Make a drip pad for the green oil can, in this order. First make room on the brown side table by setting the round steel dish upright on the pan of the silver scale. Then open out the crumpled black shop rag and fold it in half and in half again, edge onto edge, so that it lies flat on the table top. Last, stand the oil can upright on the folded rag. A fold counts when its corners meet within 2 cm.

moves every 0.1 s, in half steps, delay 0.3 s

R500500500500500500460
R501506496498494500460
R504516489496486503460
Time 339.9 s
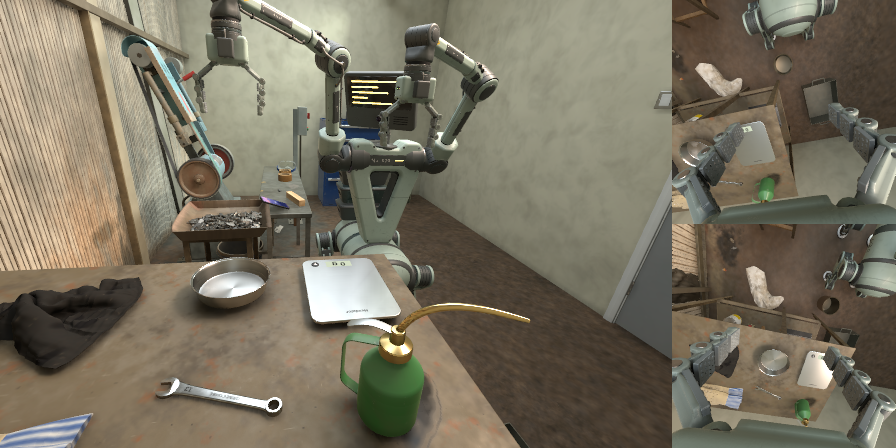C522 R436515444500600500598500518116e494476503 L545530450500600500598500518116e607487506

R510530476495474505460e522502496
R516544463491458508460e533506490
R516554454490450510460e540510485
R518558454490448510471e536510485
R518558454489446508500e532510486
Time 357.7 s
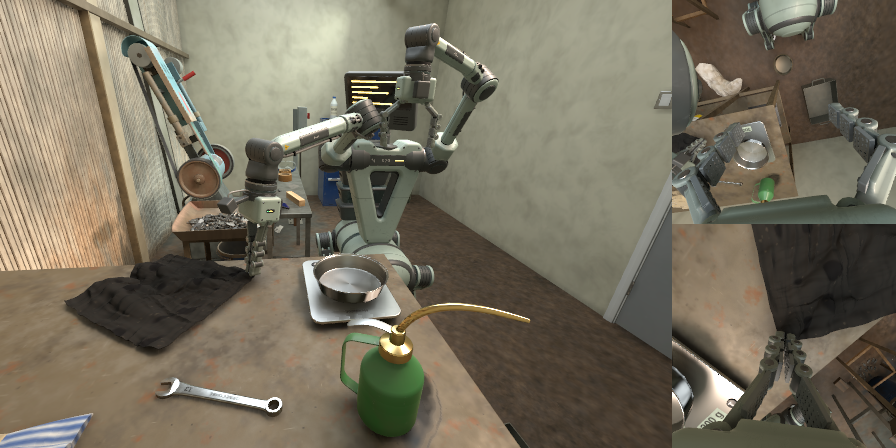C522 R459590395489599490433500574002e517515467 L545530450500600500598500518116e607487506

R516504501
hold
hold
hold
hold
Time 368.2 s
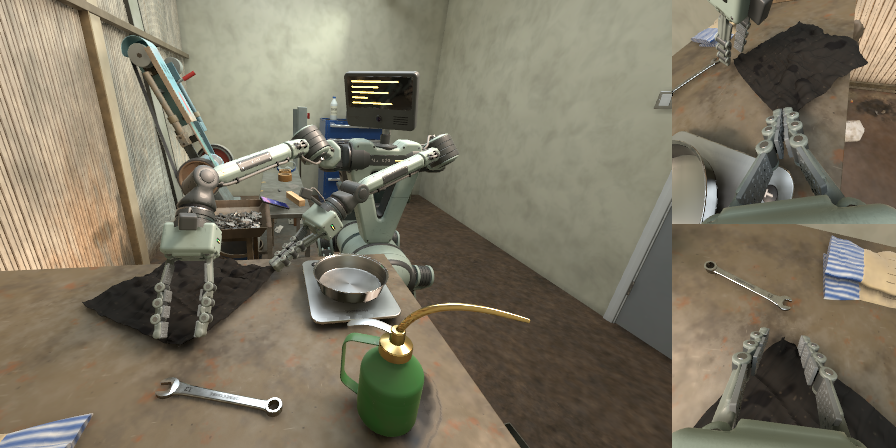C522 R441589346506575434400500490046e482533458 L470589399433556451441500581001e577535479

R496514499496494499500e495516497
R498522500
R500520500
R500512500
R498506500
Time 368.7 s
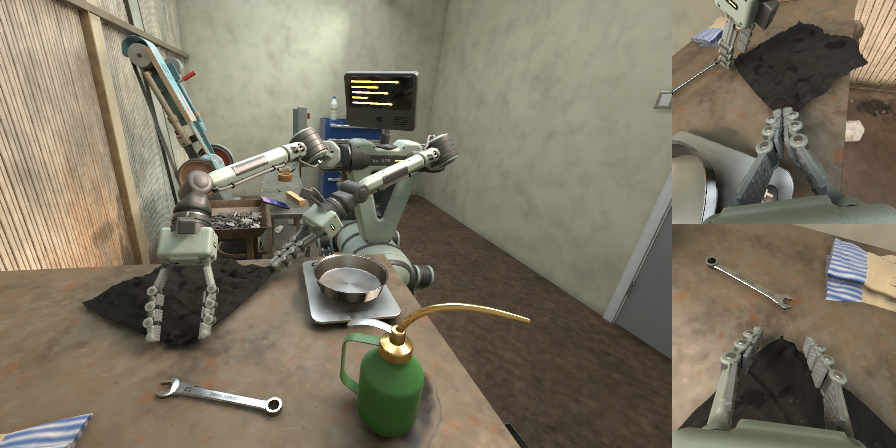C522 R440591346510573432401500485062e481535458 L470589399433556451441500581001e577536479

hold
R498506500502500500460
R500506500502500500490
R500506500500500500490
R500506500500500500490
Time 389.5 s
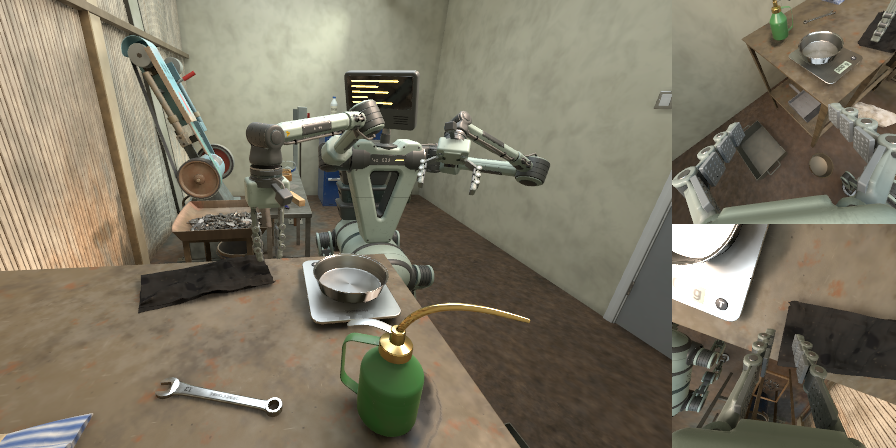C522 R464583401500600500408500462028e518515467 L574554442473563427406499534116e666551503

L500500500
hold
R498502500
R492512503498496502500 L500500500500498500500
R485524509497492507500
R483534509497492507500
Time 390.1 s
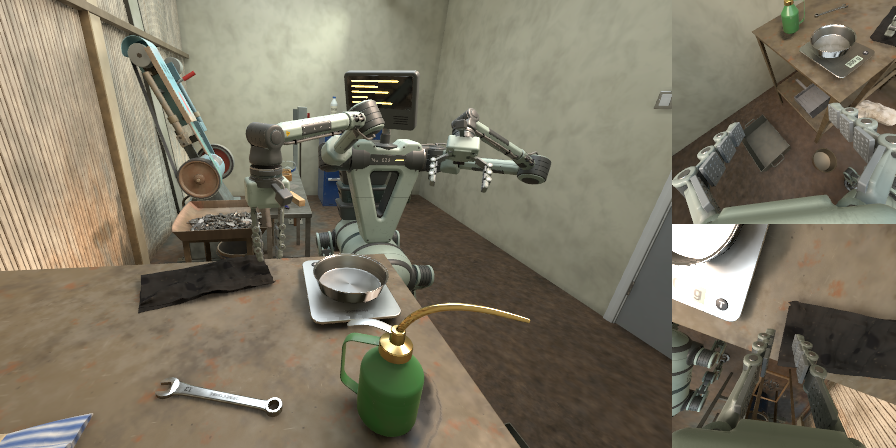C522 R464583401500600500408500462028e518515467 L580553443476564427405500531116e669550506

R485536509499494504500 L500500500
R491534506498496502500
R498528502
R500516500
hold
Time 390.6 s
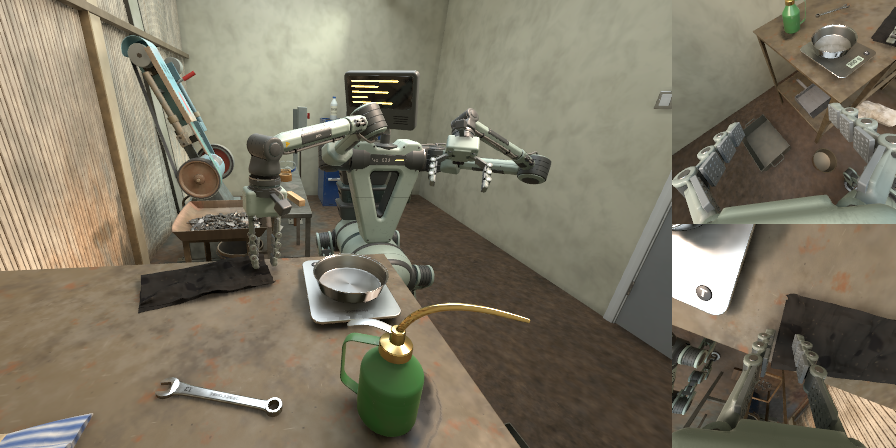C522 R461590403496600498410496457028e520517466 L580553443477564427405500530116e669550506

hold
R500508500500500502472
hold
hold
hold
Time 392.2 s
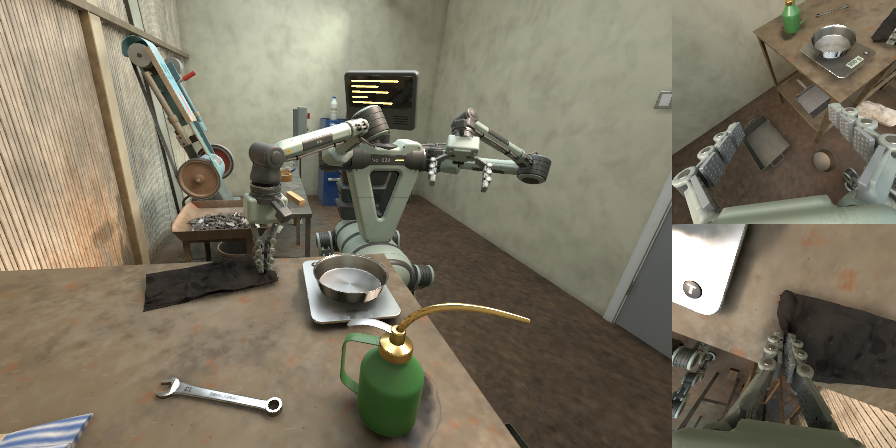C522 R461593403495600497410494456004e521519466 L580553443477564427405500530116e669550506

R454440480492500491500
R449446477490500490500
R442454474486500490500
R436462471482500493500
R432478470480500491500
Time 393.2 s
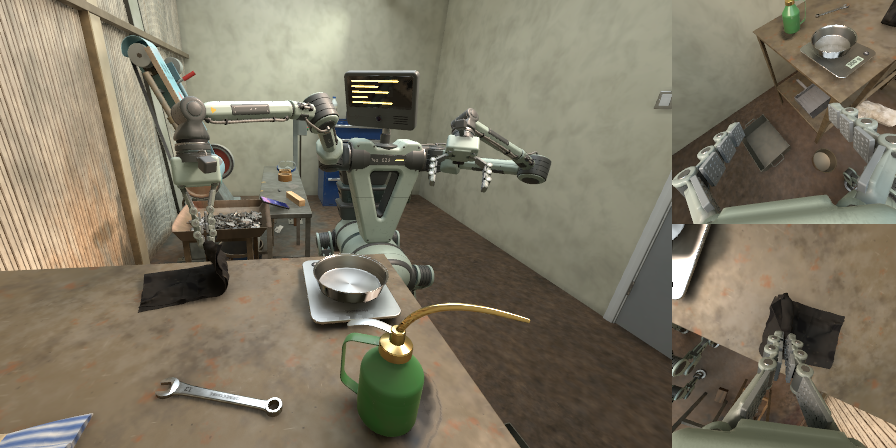C522 R432573391512597478410501456004e487513465 L580553443477564427405500530116e669550506

R458534481484500493500
R467528484487500494500
R474522488489500498500
R480518491491500497500
R489508496
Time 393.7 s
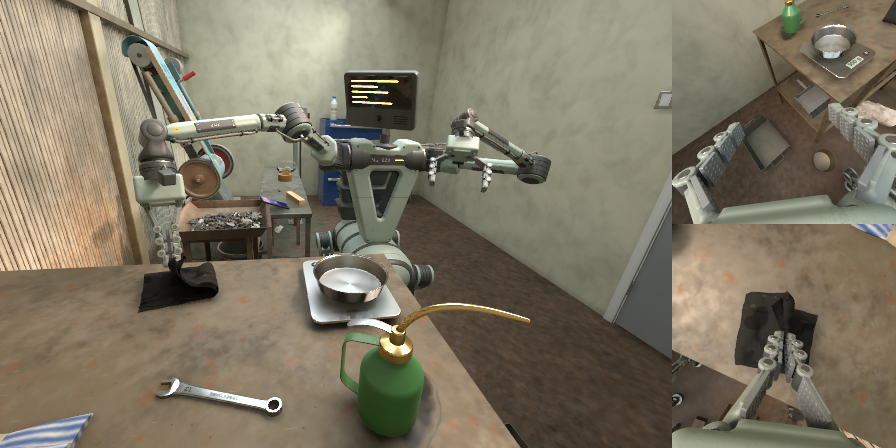C522 R418581384519590462410501456004e469520466 L580553443477564427405500530116e669550506

hold
hold
hold
hold
R495500497500510500500
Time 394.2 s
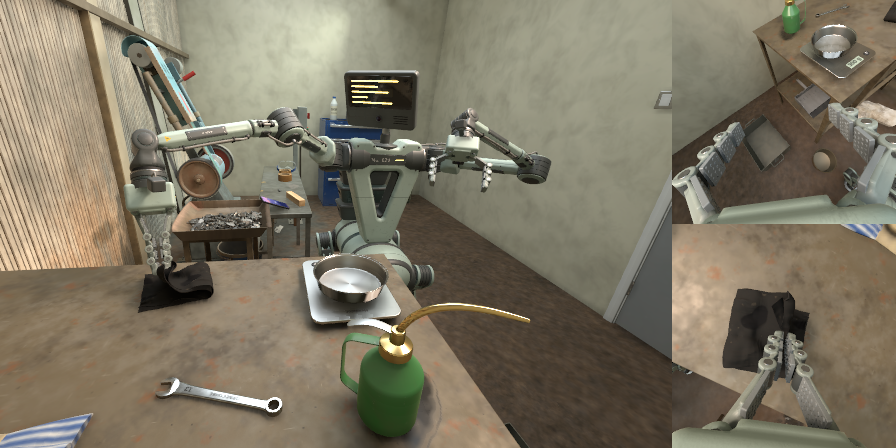C522 R414584383521588458410500456004e464523466 L580553443477564427405500530116e669550506

R491500494500518500500
R489500494500520500500
R489502496500518500500
R493500497500512500500
R498500498
hold
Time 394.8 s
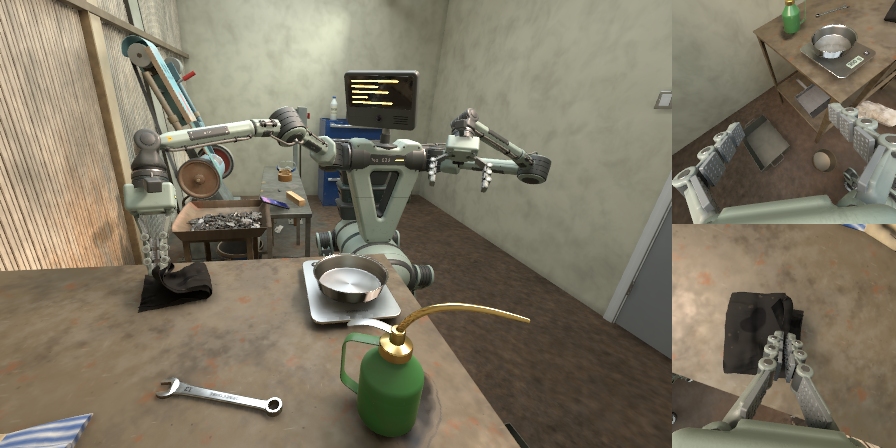C522 R413584382516588456406500465004e466523466 L580553443477564427405500530116e669550506

hold
hold
R500500500500500500536
hold
hold
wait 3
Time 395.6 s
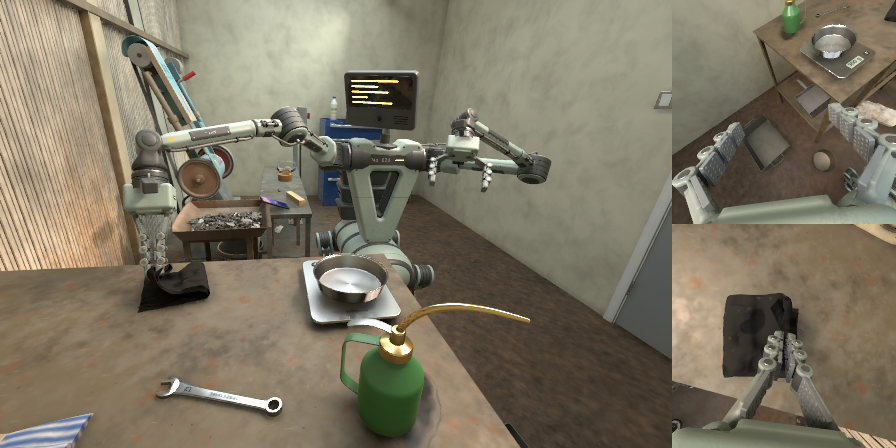C522 R412585381514588455404500470004e467523465 L580553443477564427405500530116e669550506

hold
hold
hold
hold
R494504491504500501488
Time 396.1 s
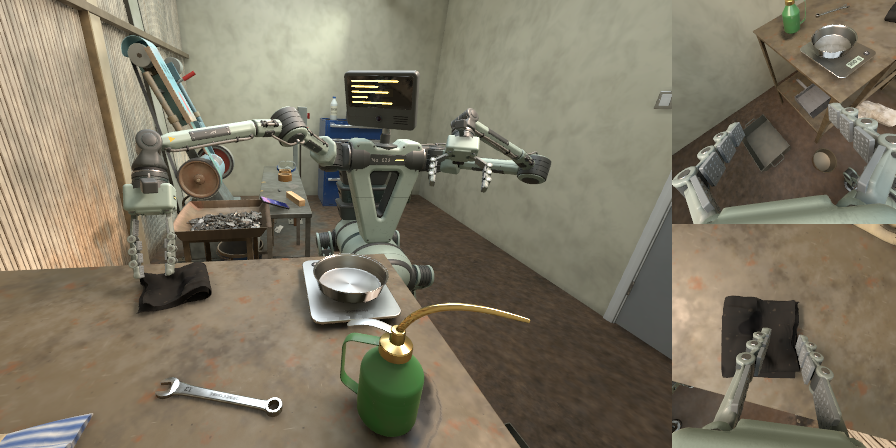C522 R412584381514588455404500470040e467523465 L580553443477564427405500530116e669550506

R489510484507498503500
R489520486506498501500
R494522489504500501500
R501522494
R502520500500500500500
R502512502
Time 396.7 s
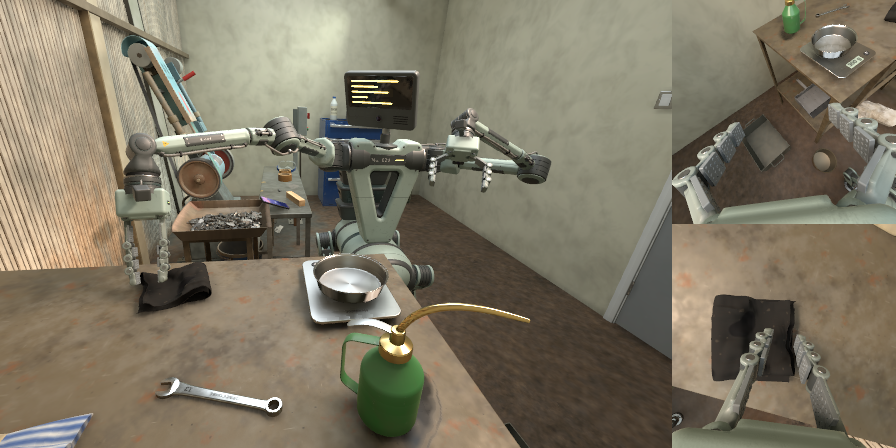C522 R410587379513590459405500470029e462529465 L580553443477564427405500530116e669550506

hold
hold
R500498500500500500490
R500500500500500500490
R500500500500500500490
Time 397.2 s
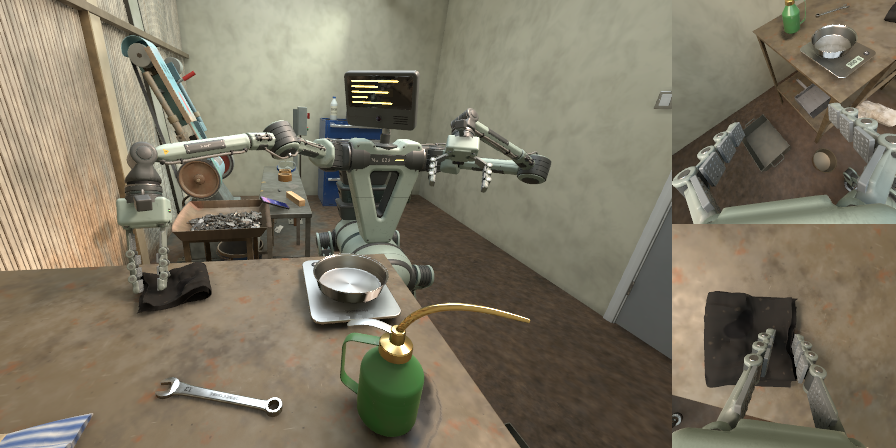C522 R410591378513591460405500470028e462531464 L580553443477564427405500530116e669550506

hold
R500500500500500500490
R500500500500500500491
R500500500500500500491
R500500500500500500491
R500500500500500500492
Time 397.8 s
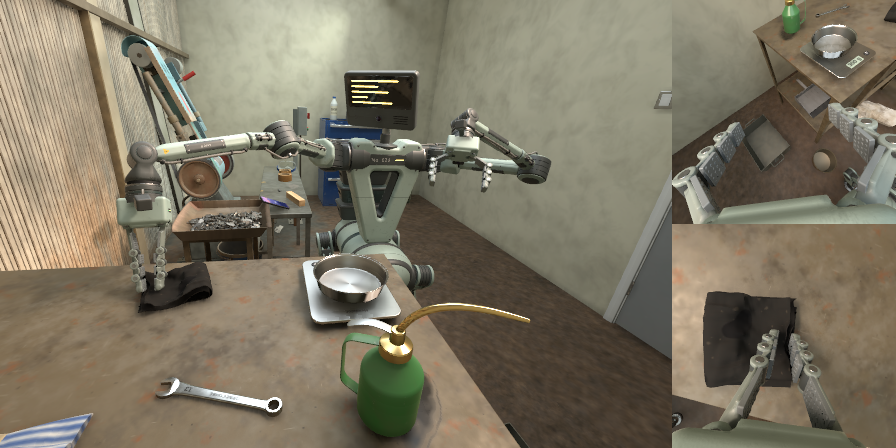C522 R411591378513591460405500470018e462531464 L580553443477564427405500530116e669550506

hold
hold
hold
R500500500500500500495
hold
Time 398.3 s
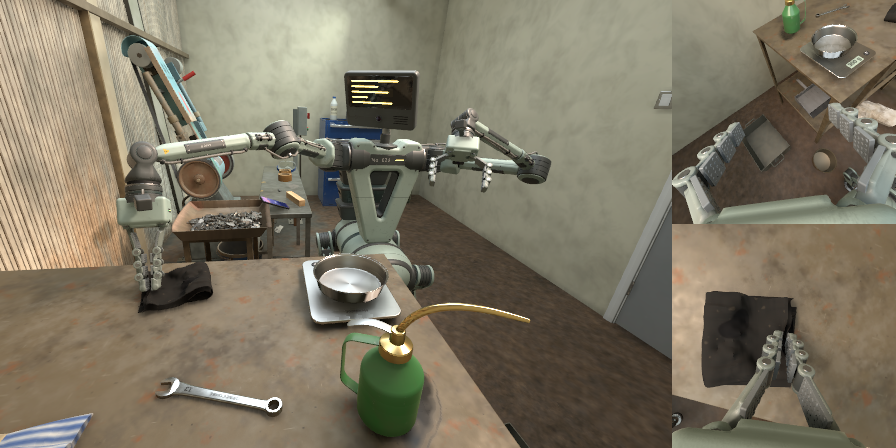C522 R411591378513591460405500470005e462531464 L580553443477564427405500530116e669550506

hold
hold
hold
hold
R496494501
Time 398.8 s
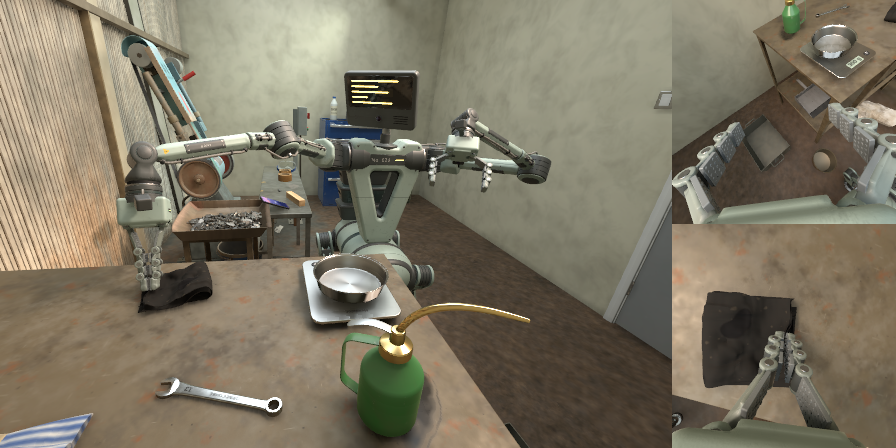C522 R411591378513591460405500469002e462531464 L580553443477564427405500530116e669550506

R492488503
R489488508500502500500
R489492508500504500500
R489498508500506500500
R489502508500508500500
hold
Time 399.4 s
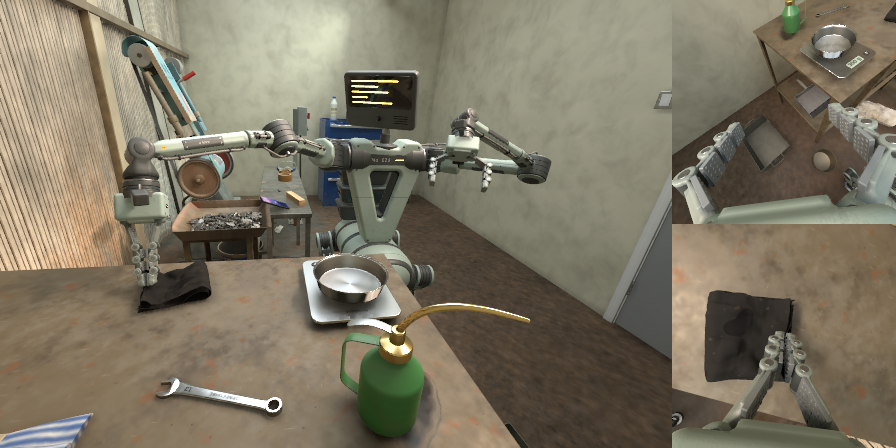C522 R409589379513591459404500471002e461531465 L580553443477564427405500530116e669550506

hold
hold
R500500500500500500516
hold
hold
hold
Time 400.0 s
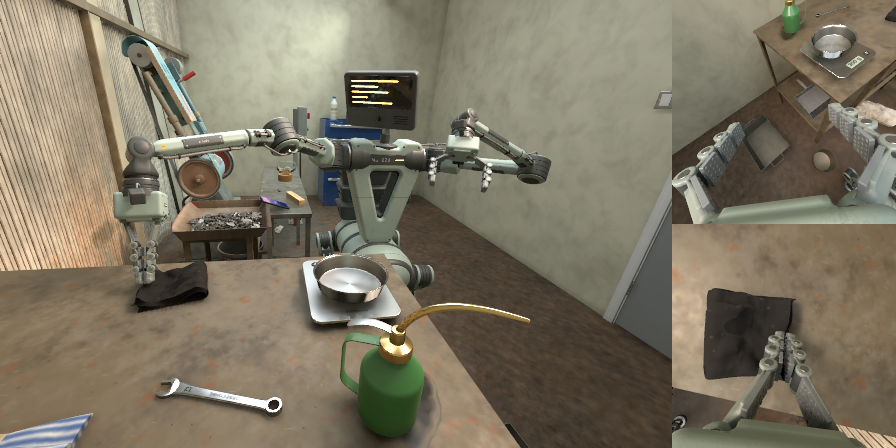C522 R407589381511591459403500474002e461529465 L580553443477564427405500530116e669550506

hold
hold
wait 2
R500488498
R501476492498500500500
R502474477489498498500
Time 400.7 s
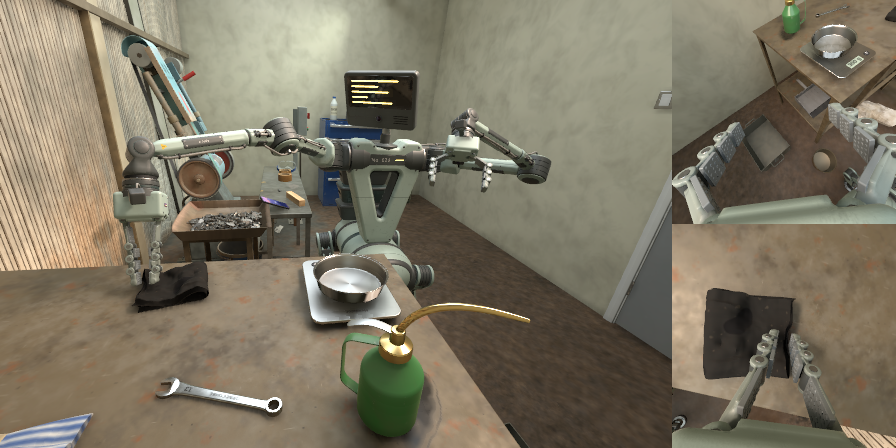C522 R407589381511591459403500474018e461529465 L580553443477564427405500530116e669550506

R505482460481496493500
R505494450474496490500
R503502449470496491500
R503510461477496494500
R500520478487498496500
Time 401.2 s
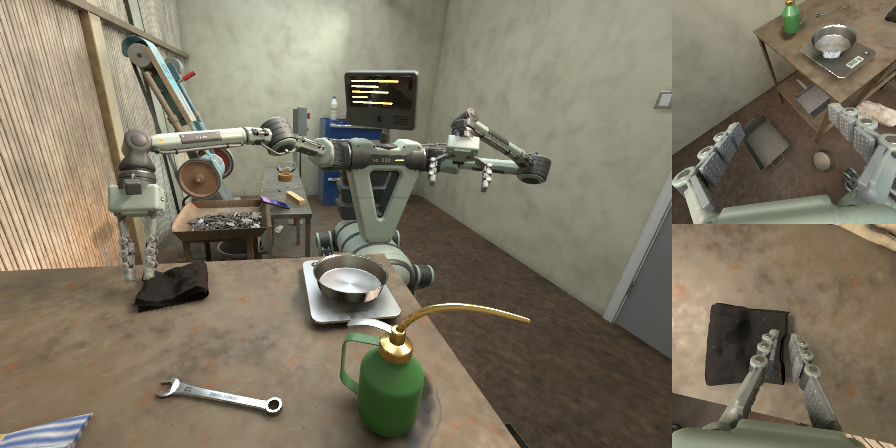C522 R408584376514587452404500473018e458530466 L580553443477564427405500530116e669550506

R500526490494498499500
R500528498
R502526500
R500520500
R500512500
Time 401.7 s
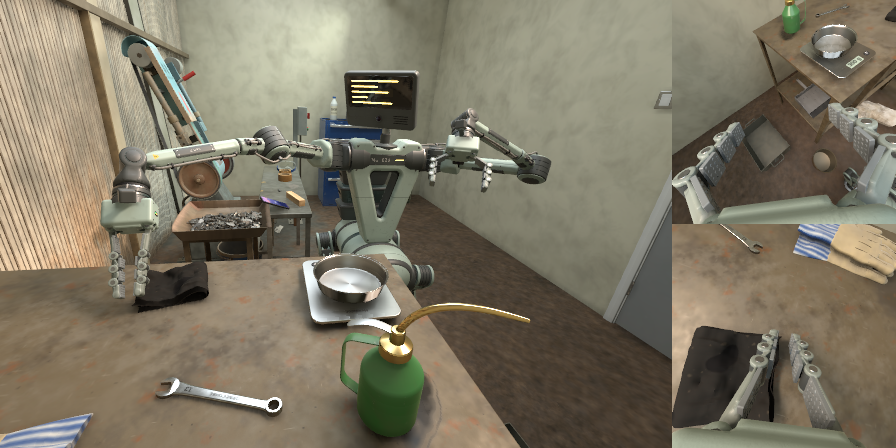C522 R408588367519577439405500470018e454536467 L580553443477564427405500530116e669550506

hold
R500494500
R500482500
R500470500
R500462500
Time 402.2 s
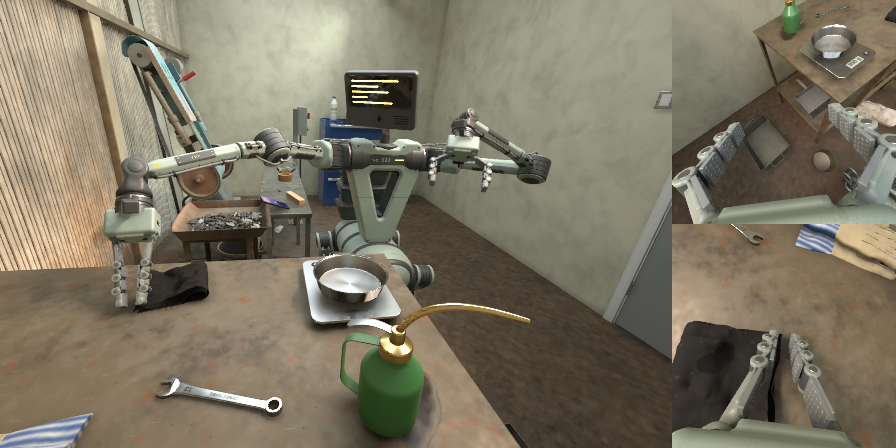C522 R409591367519576439405500470018e455537466 L580553443477564427405500530116e669550506

R500464500
R500474500
R498486500
hold
R500500500
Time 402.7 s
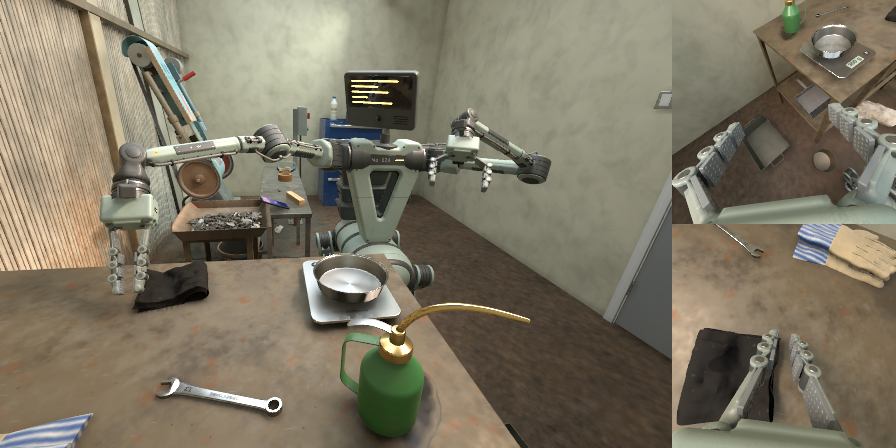C522 R409584367519577439405500470018e454534467 L580553443477564427405500530116e669550506

hold
R502502500
R500514498496500499500
R499528494
R499536494496500499500
R501534494496500499500
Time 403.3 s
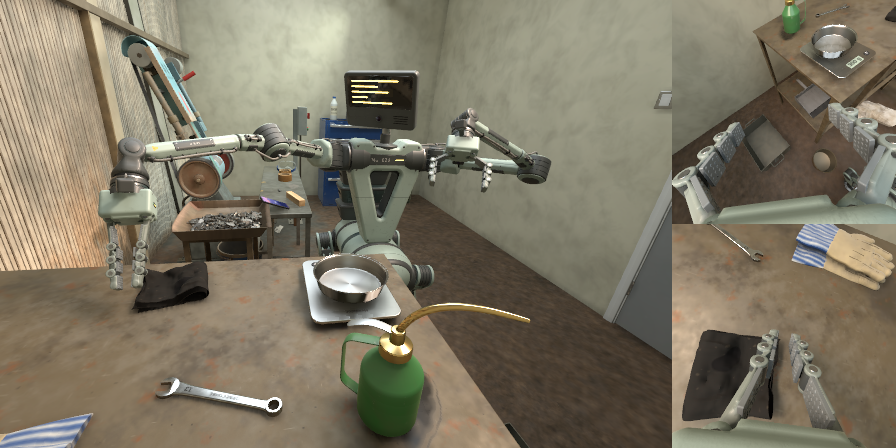C522 R408582367519577439405500470018e454534467 L580553443477564427405500530116e669550506

R501530496
R501524496
R500514498
hold
hold
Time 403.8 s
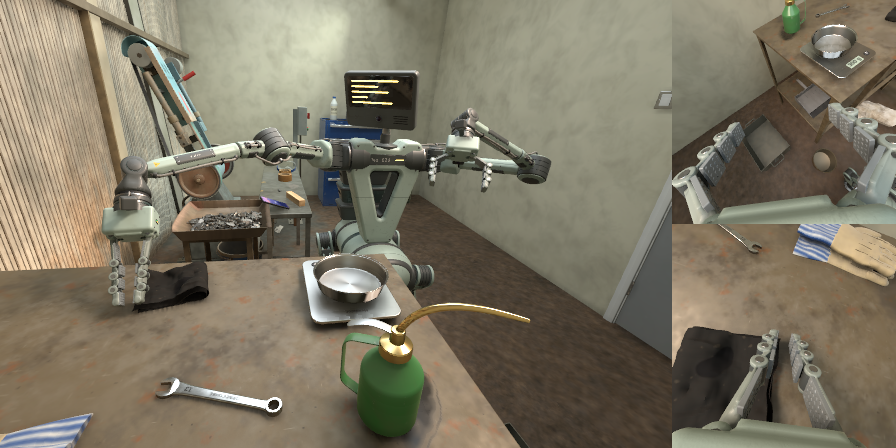C522 R409590366520574436405500470018e454537466 L580553443477564427405500530116e669550506

R498490500
R500472500
R506446499
R516428497498502500540
R539432493496504499540
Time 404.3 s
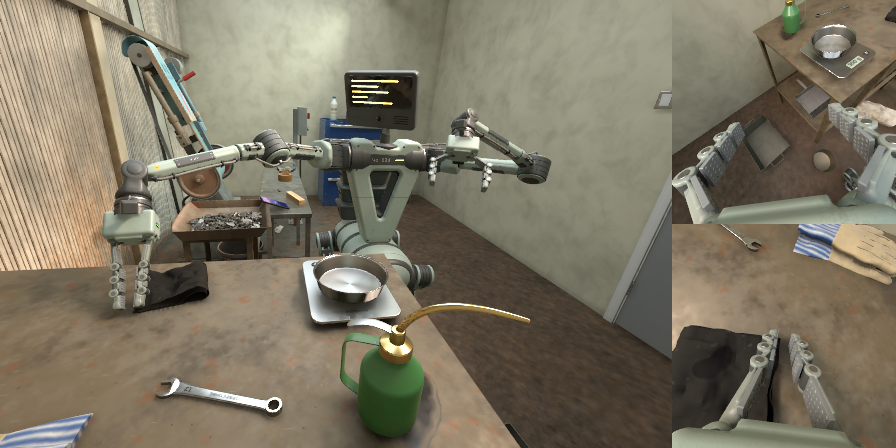C522 R408591365520574436405500470018e454538466 L580553443477564427405500530116e669550506

R568448492494506499540
R596466489492510499540
R614480488492512499540
R622490488492512499540
R620494489492512499540
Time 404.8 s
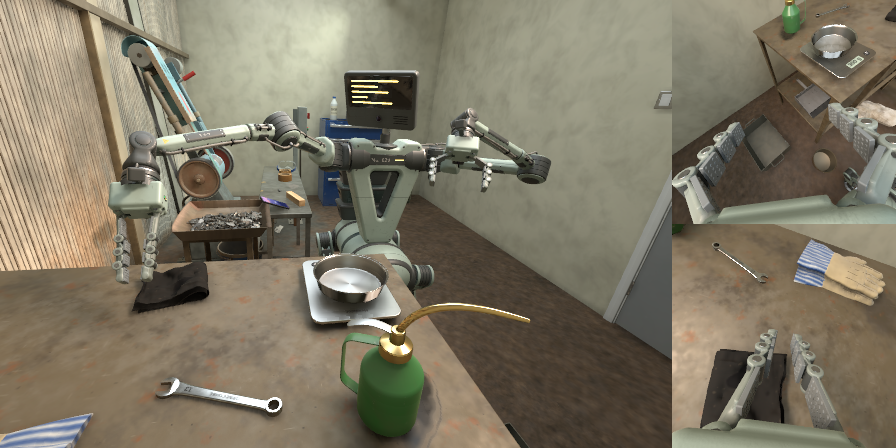C522 R417575364519572433404500472028e465523466 L580553443477564427405500530116e669550506

R620492489491510497540e614476512
R620492487489510498540e620494511
R620490487489512498540
R620490487489512498531
R620490487489510498500
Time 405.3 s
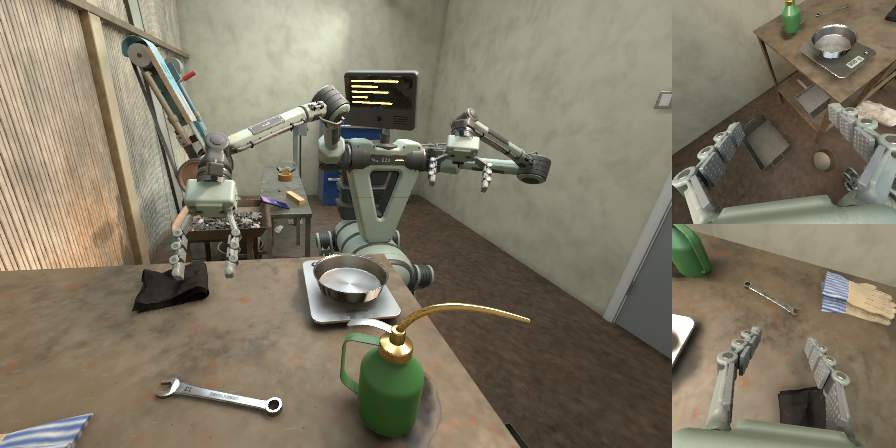C522 R450571361511565425401498484072e497508467 L580553443477564427405500530116e669550506

R620492487492510499500
R622492486492510499500e584508536
R620492487489510498500e567502537
R619492483489512498500e549494534
R613496474490510500500e520486523
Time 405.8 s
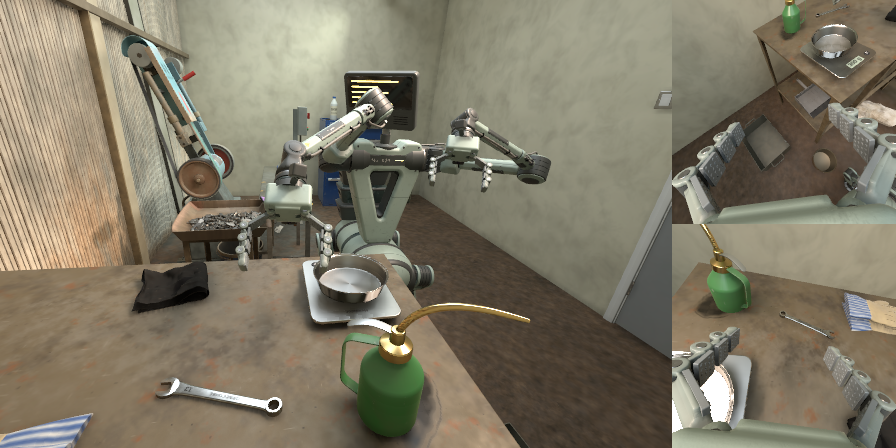C522 R483568357503557418400498495116e527508474 L580553443477564427405500530116e669550506

R589508450492508499500e501514492
R552522430494506499500e500554464
R525528437e497562460
R509518458
R496506478
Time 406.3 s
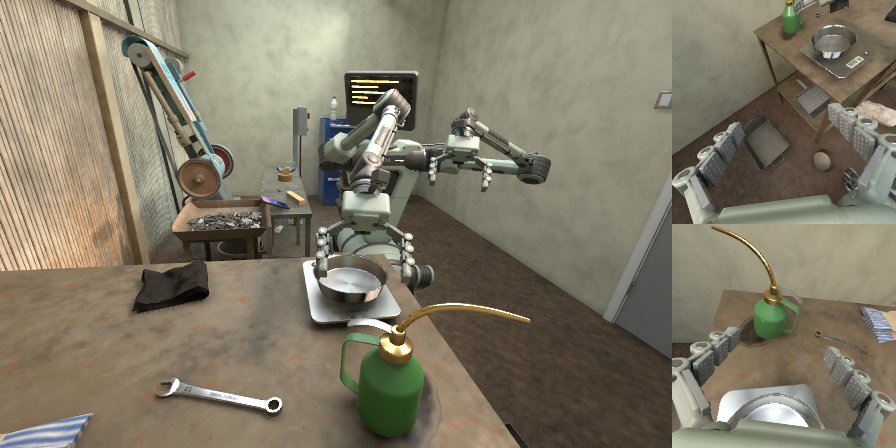C522 R513568349495549413400499506116e537509480 L580553443477564427405500530116e668550506

hold
hold
R500500500
R500502498
R500510486
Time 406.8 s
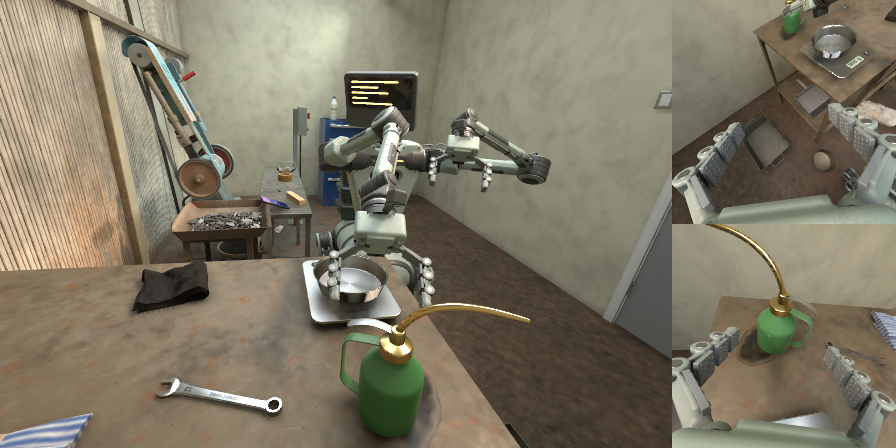C522 R516572340494548412400499507116e536519473 L580553443477564427405500530116e669551506

R499520472
R496532454
R496538442
R498538443
R499532451
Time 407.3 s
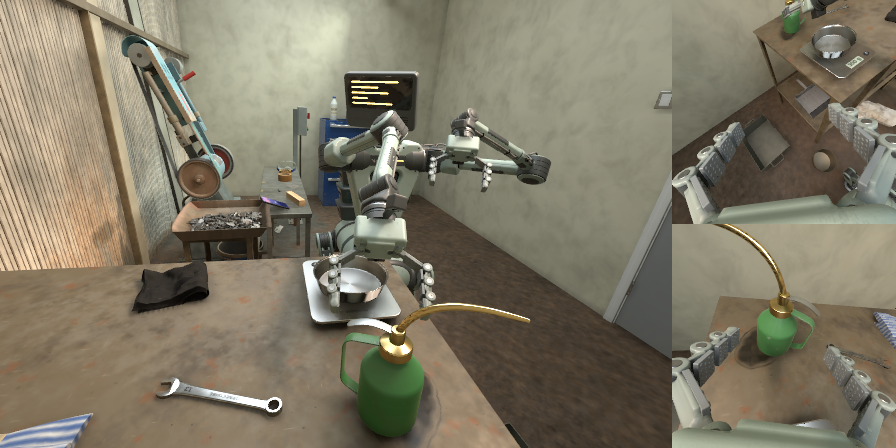C522 R516574336494548412400500507116e535523471 L580553443477564427405500530116e668551506

R499522462
R499518470
R501510482
R501504494
hold
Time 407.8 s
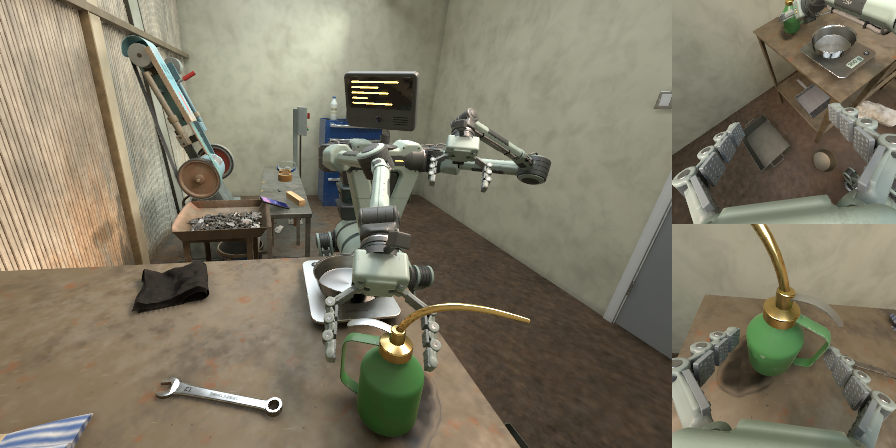C522 R515583323494548413400499507116e526544461 L580553443477564427405500530116e669551506

R500500500500500498460
R500500500500500498460
R500500500500500500460
hold
R500500500500500500460
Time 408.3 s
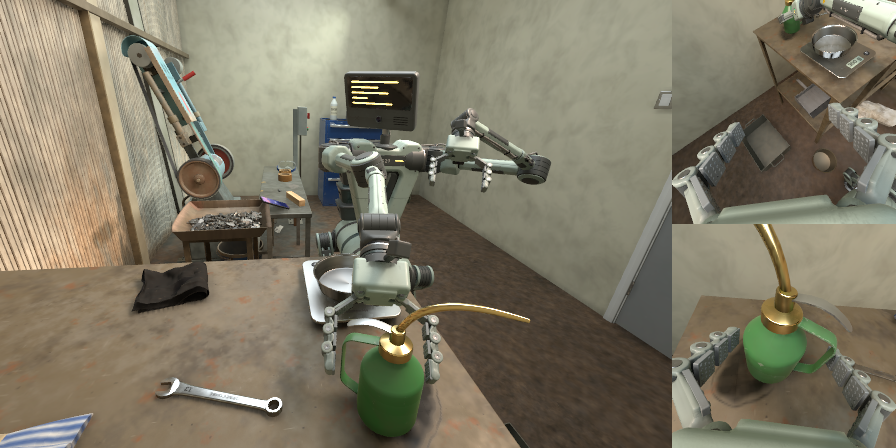C522 R515585321494548412400500507116e523548459 L580553443477564427405500530116e668551506

R500500500500500500460
R500500500500500500490
R500500500500500500490
R500500500500500500490
hold
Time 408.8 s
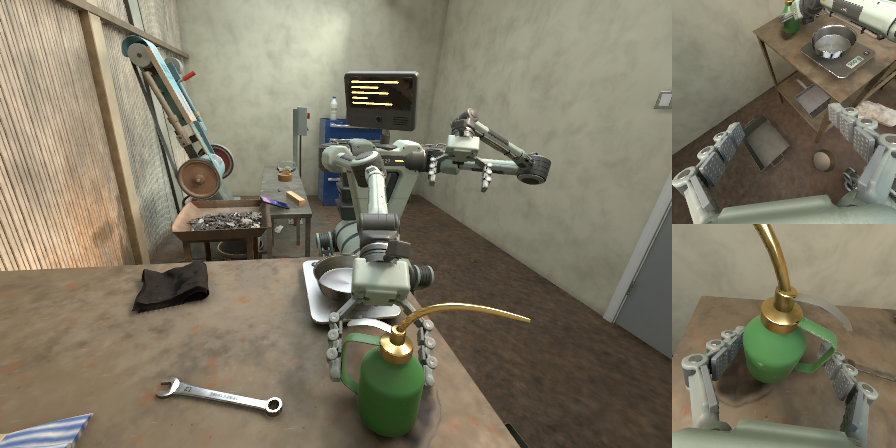C522 R515584321494548412400500507101e523547459 L580553443477564427405500530116e668551506

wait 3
R500486500
R500470500
R498442502
R491422508
R471428519498502500500
R445446532500506500500
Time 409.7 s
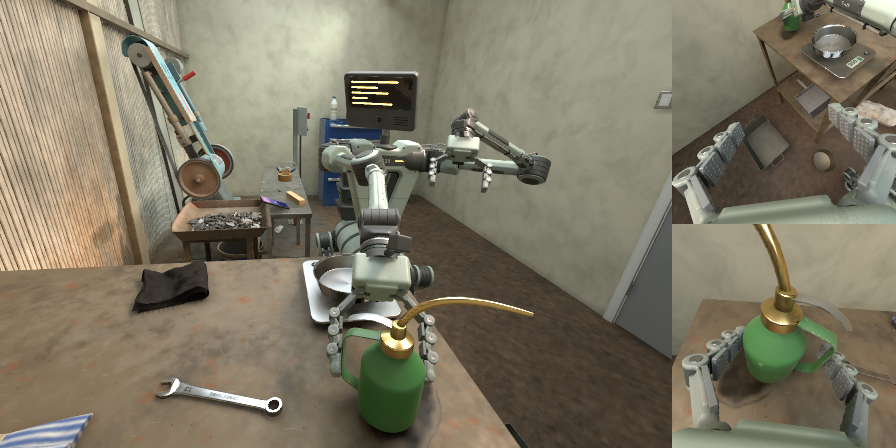C522 R515581321494548413400500507101e523546459 L580553443477564427405500530116e669551506

R421472547500510500500
R409490557500510500500
R403502562500510500500
R403504562502512500500e492440522
R403504562502512500500e505470515
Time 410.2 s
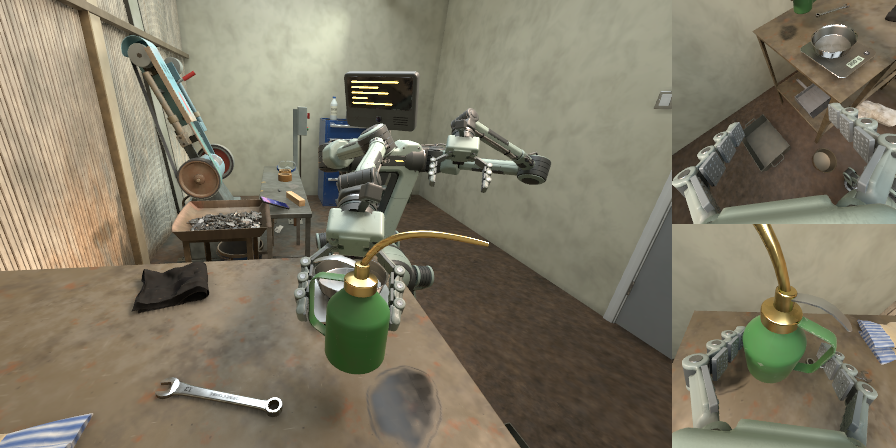C522 R501567329490547412401500511101e527530464 L580553443477564427405500530116e668551506

R403502560500510500500e506482511
R399500559500510500500e497482509
R399498561500512500500e493484505
R401500560500512500500e490488502
R403500558500512500500e486492499
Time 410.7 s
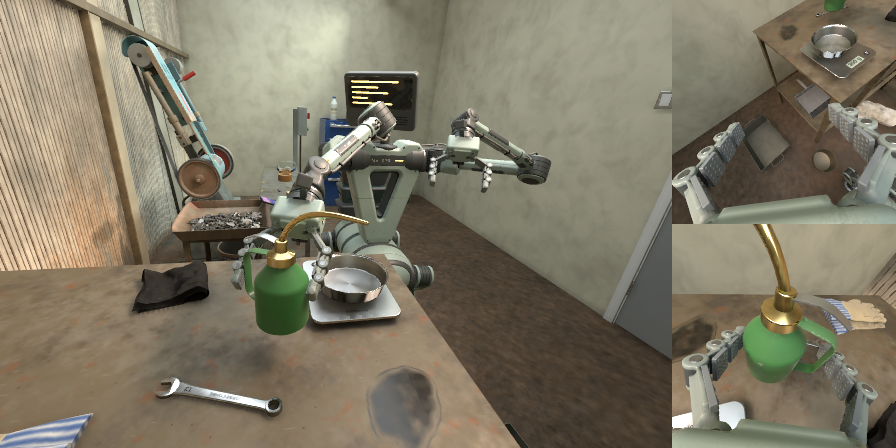C522 R475568346482548414402500520101e526516470 L580553443477564427405500530116e669551506

R403500558500512500500e481492497
R403502560500510500500e477492496
R403500560500510500500e473492495
R403502560500510500500e468494493
R409504557500510500500e466496492
